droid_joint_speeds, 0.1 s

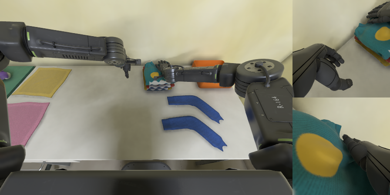R joints 86 27 -116 82 21 -44 96, 675 -101 810, 34 3 -94, 94 9 34, 25, tips 46 87 62, 22 120 82, 4 129 85, -15 122 81, -34 103 71. L joints 112 33 -117 109 63 -62 86, 554 93 932, 0 0 -100, -100 0 0, 40, tips 13 -13 104, 17 -65 105, 3 -66 105, -10 -66 102, -23 -67 92. Torso joints 651. Base. Head 0 54. Camera 128 0 1311, 58 0 -81, 0 -100 0

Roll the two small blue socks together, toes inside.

[0.21, 0.12, 0.05, 0.22, 0.23, -0.09, -0.18, 0.69, 0.000, 0.000, 0.000, 0.000, 0.000, 0.000, 0.000, 0.000, 0.000, 0.000, 0.000, 0.000, 0.000, 0.000, 0.000, 0.00, 0.00, 0.00, 0.00, 0.00, 0.00, 0.00, 0.51, 0.000, 0.000, 0.000, 0.000, 0.000, 0.000, 0.000, 0.000, 0.000, 0.000, 0.000, 0.000, 0.000, 0.000, 0.000, 0.000, 0.000, 0.000, 0.00, 0.00, 0.00]
